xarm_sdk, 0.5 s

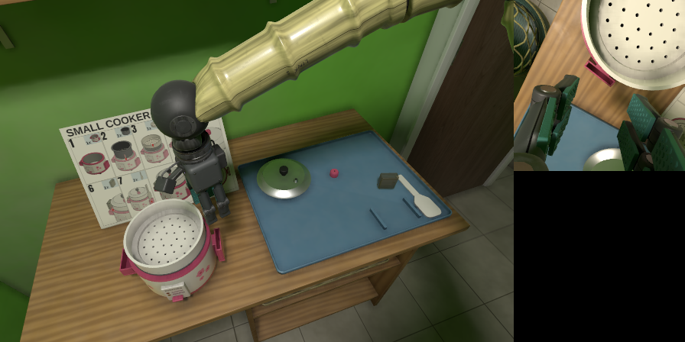R 637 103 1060, 0 -1 -100, 100 2 0, 52. Base. Camera 267 184 1531, 61 -32 -73, -52 -85 -6
arm.set_servo_cartesian([636.8, 102.9, 1060.3, 179.9, 0.5, 91.0])
arm.set_gripper_position(395)
base.move(0.0, 0.0, 0.0)

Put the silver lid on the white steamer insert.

arm.set_servo_cartesian([679.9, 10.0, 1035.8, 179.9, 0.4, 81.3])
base.move(0.1, 0.0, 0.0)
